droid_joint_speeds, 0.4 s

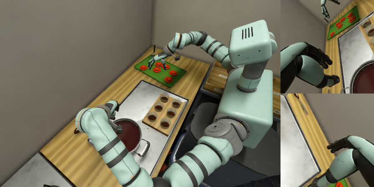R joints 98 54 -53 113 104 -103 86, 521 -50 240, 0 0 -100, 90 43 0, 81, tips 13 -10 103, 18 89 104, 4 90 105. L joints 55 85 -12 87 153 -100 -16, 521 358 264, 10 -14 -98, -37 91 -17, 27, tips 12 -19 105, 17 -58 105, 4 -59 105. Torso joints 157. Base. Camera 246 563 772, 36 -54 -76, -84 -54 -2

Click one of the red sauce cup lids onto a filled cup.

[-0.12, 0.05, -0.01, -0.09, -0.13, 0.05, -0.06, 0.24, 0.000, 0.033, 0.003, 0.000, -0.028, 0.003, 0.000, -0.027, 0.000, 0.00, 0.00, 0.00, 0.00, 0.00, 0.00, 0.00, 0.67, 0.000, 0.000, 0.000, 0.000, 0.000, 0.000, 0.000, 0.000, 0.000, 0.000, 0.000, 0.000, 0.000]
